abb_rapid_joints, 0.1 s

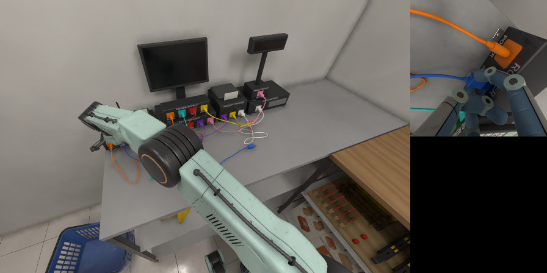R joints -33 53 45 -23 55 41, 646 364 44, 40 -1 -92, 92 2 40, 25, tips 0 29 102, 15 -8 142, -13 -9 141. Torso joints 153. Base. Head -21 47. Camera 55 182 603, 64 -24 -73, -35 -94 0
MoveAbsJ [-33.2,52.7,44.9,-23.2,54.9,41.1], vmax, fine, tool0;
g_MoveTo 24.7;
Set_thumb [0.0,28.5,102.1];
Set_index [14.8,-7.8,141.8];
Set_middle [-12.8,-9.2,140.8];
Set_torso [153.1];
Set_base [0.0,0.0,0.0];
Set_head [-20.6,47.0];

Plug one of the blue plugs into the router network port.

MoveAbsJ [-32.8,52.8,45.1,-23.5,54.0,41.6], vmax, fine, tool0;
g_MoveTo 9.5;
Set_thumb [0.0,28.4,102.0];
Set_index [-10.7,-3.4,130.6];
Set_middle [9.9,-2.6,131.6];
Set_base [0.0,-0.1,0.0];
